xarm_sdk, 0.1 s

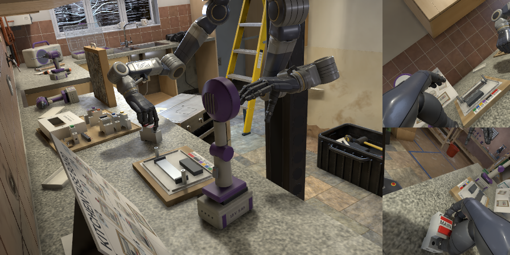R 505 -89 970, -1 0 -100, -34 94 0, 23, tips 14 20 124, 21 72 126, 6 44 69, -10 40 61, -21 40 55. L 317 310 1091, 62 -17 -77, -74 21 -64, 96, tips 15 12 123, 21 -106 124, 4 -106 125, -13 -107 122, -28 -104 102. Base. Camera 875 1000 1402, -42 -83 -37, -87 49 -10
right.set_servo_cartesian([505.1, -88.6, 970.0, 179.9, -0.3, -160.1])
right.set_gripper_position(204)
right.move_thumb(14.0, 19.9, 124.1)
right.move_index(20.6, 72.3, 125.8)
right.move_middle(6.3, 43.6, 68.9)
right.move_ring(-9.6, 40.1, 60.6)
right.move_little(-20.6, 39.8, 55.0)
left.set_servo_cartesian([316.7, 309.8, 1090.7, -139.9, 0.1, -105.5])
left.set_gripper_position(850)
left.move_thumb(15.1, 12.0, 123.1)
left.move_index(21.1, -105.7, 124.2)
left.move_middle(4.0, -106.2, 125.3)
left.move_ring(-12.5, -106.9, 121.5)
left.move_little(-28.1, -104.4, 102.2)
base.move(0.0, 0.0, 0.0)

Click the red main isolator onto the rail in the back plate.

right.set_servo_cartesian([505.2, -88.9, 971.8, 180.0, -0.3, -160.1])
right.set_gripper_position(70)
right.move_thumb(17.6, 50.2, 114.5)
right.move_index(19.6, 41.1, 114.3)
right.move_middle(6.3, 43.6, 66.9)
right.move_ring(-9.6, 40.1, 58.6)
right.move_little(-20.3, 39.8, 53.8)
left.set_servo_cartesian([316.6, 309.8, 1090.7, -139.9, 0.1, -105.5])
